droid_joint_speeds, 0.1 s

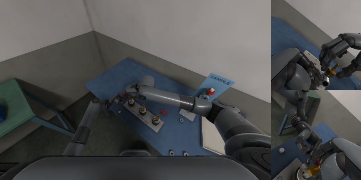R joints 42 40 -64 109 48 -52 11, 505 33 123, 0 0 -100, 46 89 0, 39, tips 17 19 124, 26 74 125, 6 74 125, -13 41 67. L joints -3 14 -7 95 89 -54 0, 502 68 85, -13 -96 -26, -99 13 0, 0, tips 23 -44 81, 24 -48 124, 6 -44 75, -13 -40 67. Torso joints 797. Base. Head 0 52. Camera 125 -1 695, 62 0 -79, 0 -100 0

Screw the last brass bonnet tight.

[0.55, -0.13, 0.02, -0.68, 2.11, -0.36, -2.73, 0.60, 0.000, 0.000, 0.000, 0.000, 0.000, 0.000, 0.000, 0.000, 0.000, 0.000, 0.000, 0.000, 0.00, 0.00, -0.01, 0.01, -0.01, 0.01, 0.01, 1.00, 0.000, 0.000, 0.000, 0.000, 0.000, 0.000, 0.000, 0.000, 0.000, 0.000, 0.000, 0.000, 0.000, 0.000, 0.000, 0.00, 0.00, 0.00]
